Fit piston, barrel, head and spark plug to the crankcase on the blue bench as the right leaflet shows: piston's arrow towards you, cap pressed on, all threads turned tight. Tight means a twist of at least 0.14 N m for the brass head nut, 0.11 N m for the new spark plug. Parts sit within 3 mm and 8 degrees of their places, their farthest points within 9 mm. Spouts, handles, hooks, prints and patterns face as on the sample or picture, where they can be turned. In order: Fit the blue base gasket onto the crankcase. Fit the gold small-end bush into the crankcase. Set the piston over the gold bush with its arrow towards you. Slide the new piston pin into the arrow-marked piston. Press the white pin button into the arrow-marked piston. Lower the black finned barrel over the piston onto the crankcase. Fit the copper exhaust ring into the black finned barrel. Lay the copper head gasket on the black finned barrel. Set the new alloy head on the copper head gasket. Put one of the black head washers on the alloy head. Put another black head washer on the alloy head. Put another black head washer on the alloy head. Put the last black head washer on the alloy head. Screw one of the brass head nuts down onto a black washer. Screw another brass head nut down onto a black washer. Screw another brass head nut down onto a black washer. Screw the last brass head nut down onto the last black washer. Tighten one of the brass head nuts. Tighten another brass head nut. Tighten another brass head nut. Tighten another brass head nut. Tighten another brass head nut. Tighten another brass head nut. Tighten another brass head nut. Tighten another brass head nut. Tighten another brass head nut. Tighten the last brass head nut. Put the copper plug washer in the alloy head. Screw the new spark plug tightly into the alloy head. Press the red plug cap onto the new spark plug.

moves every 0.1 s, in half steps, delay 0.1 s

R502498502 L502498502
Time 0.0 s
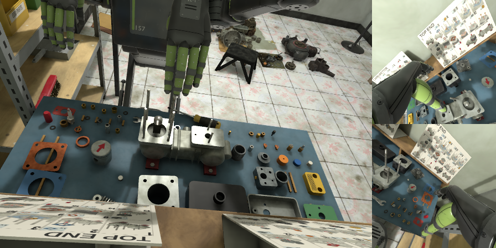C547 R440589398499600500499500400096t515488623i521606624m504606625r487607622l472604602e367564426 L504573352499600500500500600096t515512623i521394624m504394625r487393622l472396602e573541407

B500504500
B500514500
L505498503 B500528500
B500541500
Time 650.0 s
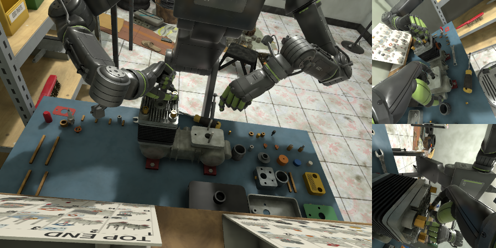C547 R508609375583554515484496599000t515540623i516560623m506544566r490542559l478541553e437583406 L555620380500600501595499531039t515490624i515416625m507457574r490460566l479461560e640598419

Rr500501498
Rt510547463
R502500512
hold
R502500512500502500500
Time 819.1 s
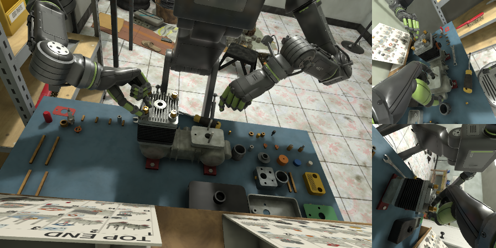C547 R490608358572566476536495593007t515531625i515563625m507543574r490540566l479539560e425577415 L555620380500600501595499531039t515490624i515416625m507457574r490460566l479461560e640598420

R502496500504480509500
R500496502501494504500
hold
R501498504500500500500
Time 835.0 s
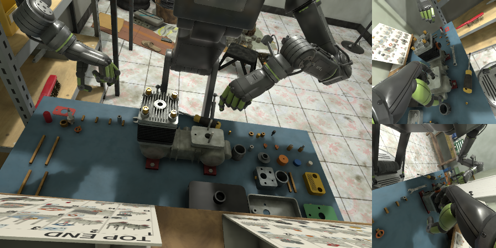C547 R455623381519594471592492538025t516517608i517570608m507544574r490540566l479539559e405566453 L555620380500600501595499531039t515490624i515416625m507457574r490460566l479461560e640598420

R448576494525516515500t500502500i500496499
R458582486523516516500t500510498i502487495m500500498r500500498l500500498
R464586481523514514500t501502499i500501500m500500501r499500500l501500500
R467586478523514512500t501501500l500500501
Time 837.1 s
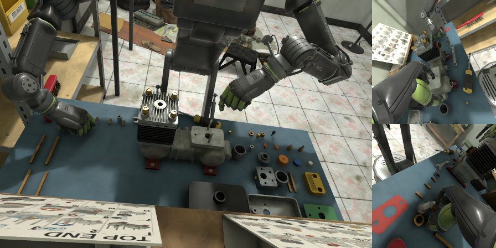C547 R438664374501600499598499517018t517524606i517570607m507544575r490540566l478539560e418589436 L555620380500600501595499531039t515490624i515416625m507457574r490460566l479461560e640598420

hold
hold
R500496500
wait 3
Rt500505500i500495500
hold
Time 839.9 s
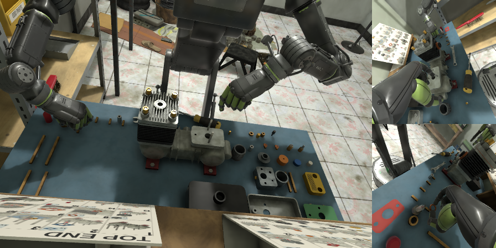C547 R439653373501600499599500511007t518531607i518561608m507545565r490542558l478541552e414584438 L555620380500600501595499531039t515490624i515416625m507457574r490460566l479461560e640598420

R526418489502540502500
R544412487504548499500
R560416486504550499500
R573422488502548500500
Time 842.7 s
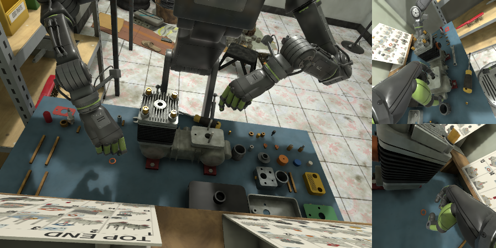C547 R470651350501600501575499434018t517524606i517570607m506543574r490540566l479539560e420590432 L555620380500600501595499531039t515490624i515416625m507457574r490460566l479461560e640598420

R498564498
R500540500498498500500
R500516502
hold
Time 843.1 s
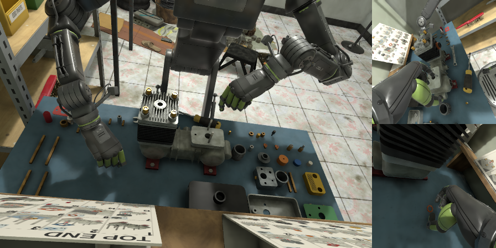C547 R470661350502600500577499436018t517524606i517570607m506543574r490540566l479539560e423595432 L555620380500600501595499531039t515490624i515416625m507457574r490460566l479461560e640598420

hold
R502514502
R502530502498500498500
R502522502
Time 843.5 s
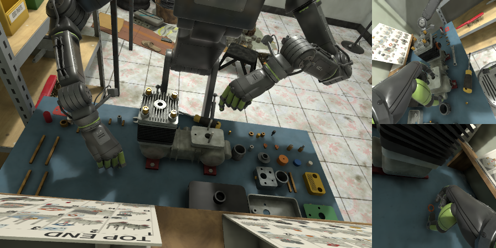C547 R470663349502600499577498436018t517524606i517570607m506543574r490540566l479539560e424595432 L555620380500600501595499531039t515490624i515416625m507457574r490460566l479461560e640598420

hold
hold
Rt500505501i500496501
hold
Ri500495500
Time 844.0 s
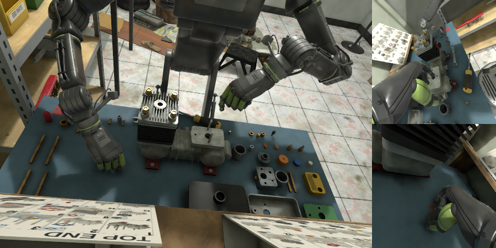C547 R470665349502600498576497436017t517524606i517569607m506543574r490540566l479539560e425597432 L555620380500600501595499531039t515490624i515416625m507457574r490460566l479461560e640598420

Ri501495500
Ri501495500
Rt500497500i501495500
Ri500495500
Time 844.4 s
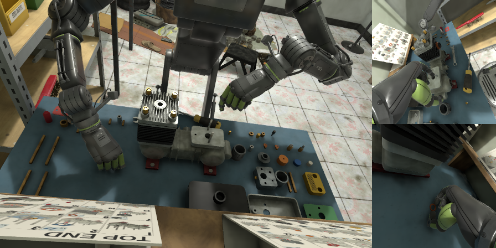C547 R470665349502600498576497436010t517528606i518563608m506543574r490540566l479539560e425597432 L555620380500600501595499531039t515490624i515416625m507457574r490460566l479461560e640598420

Ri500495500
R501502504i500495500
Ri500495500
Rt500501500i500499500
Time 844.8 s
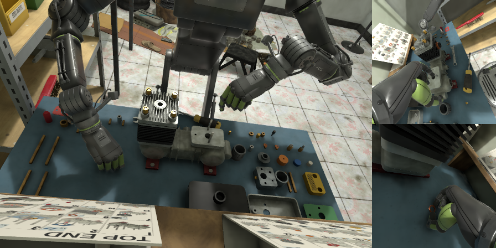C547 R470665349502600498576497436010t517525606i518557608m506543574r490540566l479539560e425597432 L555620380500600501595499531039t515490624i515416625m507457574r490460566l479461560e640598420

Rt500504499i500498499m500500498r500500498l500500498
R499498504t501505498i501498498m500500497r500500497l501500497
R501490504m500500497r500500497
R502478502t500502499i501496498m500500497r500500497l501500497
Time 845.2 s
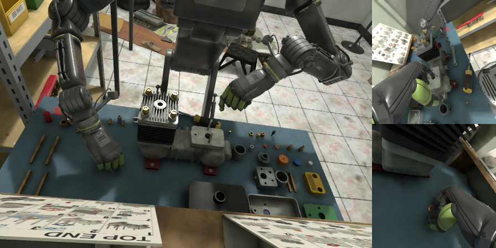C547 R470665349502600499576497436008t518528606i519559608m506543572r490540564l479539558e425597432 L555620380500600501595499531039t515490624i515416625m507457574r490460566l479461560e640598420

R502464500m500500497r500500497
R500468502
R500482502m500500497r500500497l500500498
hold
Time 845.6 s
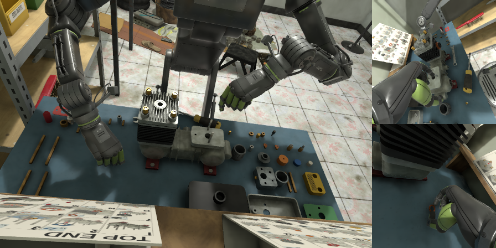C547 R470660349502600499576497436008t518528607i519559608m506543569r490540561l479539555e423595432 L555620380500600501595499531039t515490624i515416625m507457574r490460566l479461560e640598420

Rm500500497r500501498l500501498
hold
R505484503500504500500e494490499
R507460505500510500500m500501499r499501499l500501499e484478503
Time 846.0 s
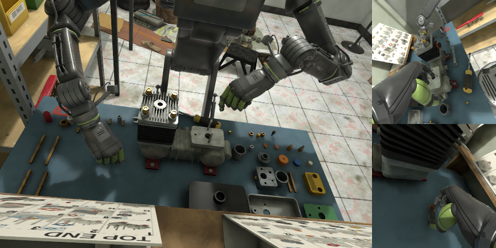C547 R470659349502600499576497436008t518528607i519559608m506543565r490541558l479540553e423594432 L555620380500600501595499531039t515490624i515416625m507457574r490460566l479461560e640598420

R509432506500516500500
R514412509500522500500
R516400509500524500500
R516398509502526500500
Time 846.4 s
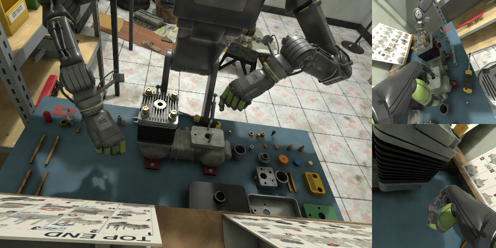C547 R472643351502600498567498426009t518528607i519559608m506544564r490541558l478541552e417586434 L555620380500600501595499531039t515490624i515416625m507457574r490460566l479461560e640598420

R516398507502526498500
R514396509502526498500
R518398511502526500500
R523400512500528500500
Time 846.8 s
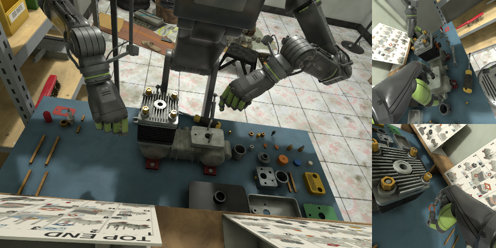C547 R475621353502600499551498414009t518528607i519559608m506544564r490541558l478541552e415580433 L555620380500600501595499531039t515490624i515416625m507457574r490460566l479461560e640598420

R541416521500528500500
R566446534502528500500
R583472541502528498500
R588490544502528498500
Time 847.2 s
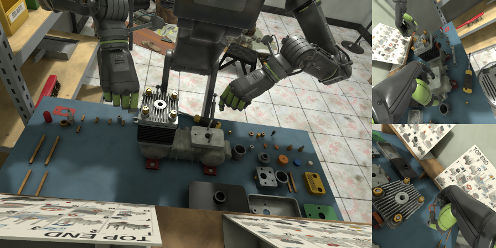C547 R485606358502600498531498405009t518528607i519559608m506544564r490541557l478541552e419581425 L555620380500600501595499531039t515490624i515416625m507457574r490460566l479461560e640598420

R575508538502522500500e546528452
R550528525500514500500
R525530513500506500500
R510516508
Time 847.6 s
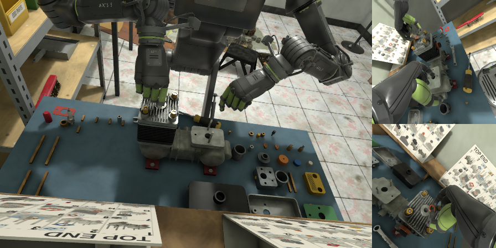C547 R498609365502600498518498402009t518528607i519559608m506544564r490541557l478541552e426586419 L556620380500600501595499531039t515490624i515416625m507457574r490460566l479461560e640598420

hold
hold
hold
hold
hold
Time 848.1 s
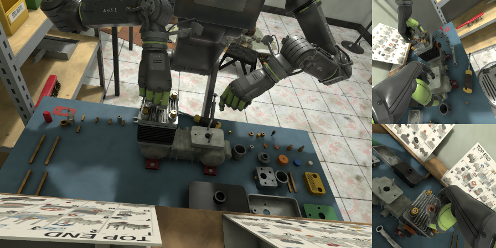C547 R499611365502600499517498402009t518528607i519559608m506544564r490541557l478541552e427588419 L555620380500600501595499531039t515490624i515416625m507457574r490460566l479461560e640598420

hold
R498500502
hold
R500498502
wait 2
R500502500
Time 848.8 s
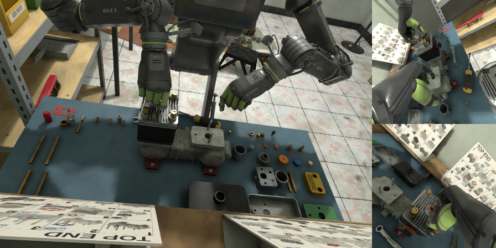C547 R499611365502600499517498402009t518528607i519559608m506544564r490541557l478541552e427588420 L555620380500600501595499531039t515490624i515416625m507457574r490460566l479461560e640598420

R500506500
hold
hold
hold
R498500502502500500500
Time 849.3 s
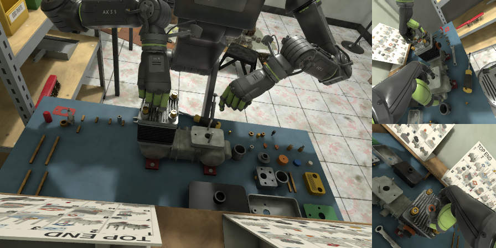C547 R499612365502600499517498402009t518528607i519559608m506544564r490541557l478541552e427588420 L555620380500600501595499531039t515490624i515416625m507457574r490460566l479461560e640598420

hold
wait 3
R501498504
hold
hold
